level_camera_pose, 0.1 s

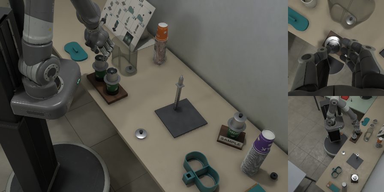R -160 1008 1247, 13 96 25, 90 -1 -43, 30, tips 0 -28 176, 30 25 178, 0 26 178, -30 25 178. Base. Camera 1217, 4 73 69, 100 -6 0
R460752562513596525590499457030t500500500i500500500m500500500r500500500 B500500500

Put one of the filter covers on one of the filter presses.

R465748559513596525590499457030
